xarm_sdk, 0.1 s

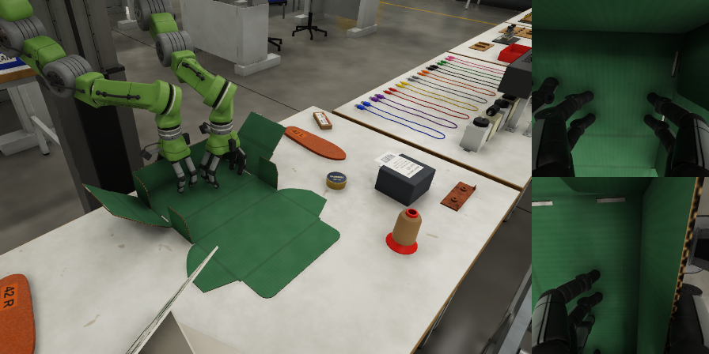R 499 -32 16, 2 1 -100, -100 0 -2, 58, tips 18 -35 146, 18 39 146, -18 39 146, -18 -35 145. L 570 80 18, 1 0 -100, -1 100 0, 75, tips 18 45 147, 18 -46 147, -18 -45 147, -18 44 147. Base. Camera 1258 -469 663, -55 58 -60, 71 70 3
right.set_servo_cartesian([499.4, -32.5, 15.5, -178.6, 0.4, -90.1])
right.set_gripper_position(391)
right.move_thumb(18.3, -35.4, 145.9)
right.move_index(18.4, 38.6, 146.2)
right.move_middle(-18.4, 38.8, 146.5)
right.move_ring(-18.4, -34.8, 145.5)
left.set_servo_cartesian([570.3, 79.7, 18.1, -179.9, 0.3, -179.5])
left.set_gripper_position(503)
left.move_thumb(18.5, 45.0, 146.6)
left.move_index(18.4, -45.7, 146.8)
left.move_middle(-18.4, -45.4, 146.6)
left.move_ring(-18.4, 44.4, 146.5)
base.move(0.0, 0.0, 0.0)

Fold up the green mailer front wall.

right.set_servo_cartesian([497.7, -33.8, -4.1, -180.5, 0.1, -89.9])
right.set_gripper_position(393)
right.move_thumb(18.3, -40.4, 147.0)
right.move_index(18.4, 33.5, 146.3)
right.move_middle(-18.4, 32.5, 145.6)
right.move_ring(-18.4, -42.1, 147.9)
left.set_servo_cartesian([574.5, 82.5, 50.9, -180.0, 0.1, -179.5])
left.set_gripper_position(383)
left.move_thumb(18.5, 37.7, 146.2)
left.move_index(18.4, -33.7, 146.7)
left.move_middle(-18.4, -33.3, 146.6)
left.move_ring(-18.4, 32.8, 146.5)
base.move(0.1, 0.2, 0.0)
